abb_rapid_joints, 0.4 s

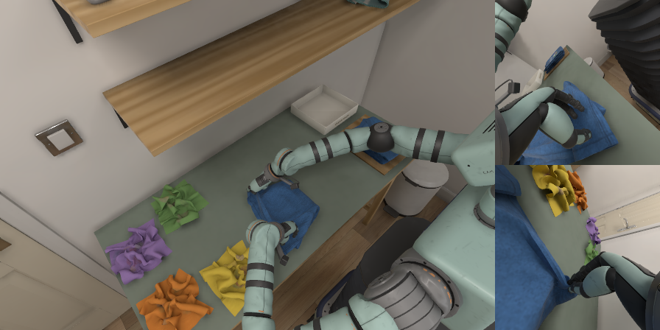R joints 90 5 -83 48 87 -37 -10, 595 174 838, 37 -4 -93, 18 98 3, 0, tips 11 36 105, 18 41 105, 3 40 106. L joints 24 62 -25 119 110 -77 -21, 384 208 828, 0 -3 -100, -13 99 -3, 31, tips 10 -18 103, 21 -63 107, 2 -60 104. Torso joints 216. Base. Camera 127 509 1720, 52 -35 -78, -63 -78 -7
T_ROB_R: MoveAbsJ [90.1,5.3,-83.1,48.0,86.8,-37.4,-10.5], vmax, fine, tool0;
T_ROB_R: g_MoveTo 0.0;
T_ROB_R: Set_thumb [11.3,36.0,104.5];
T_ROB_R: Set_index [18.4,40.7,105.1];
T_ROB_R: Set_middle [3.4,40.3,106.2];
T_ROB_L: MoveAbsJ [24.4,62.4,-25.5,119.0,109.7,-76.9,-21.1], vmax, fine, tool0;
T_ROB_L: g_MoveTo 30.6;
T_ROB_L: Set_thumb [10.4,-18.0,103.2];
T_ROB_L: Set_index [20.6,-62.6,107.3];
T_ROB_L: Set_middle [1.9,-59.9,104.4];
Set_torso [216.5];
Set_base [0.0,0.0,0.0];

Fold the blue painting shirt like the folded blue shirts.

T_ROB_R: Set_thumb [17.5,71.4,82.4];
T_ROB_R: Set_index [14.3,16.8,90.9];
T_ROB_R: Set_middle [5.0,26.4,97.5];
T_ROB_L: MoveAbsJ [22.6,62.1,-24.2,116.2,112.6,-77.0,-27.7], vmax, fine, tool0;
T_ROB_L: g_MoveTo 37.3;
T_ROB_L: Set_thumb [11.4,-14.5,104.1];
T_ROB_L: Set_index [19.5,-64.2,106.2];
T_ROB_L: Set_middle [2.8,-64.1,104.8];
Set_base [0.1,0.0,0.0];
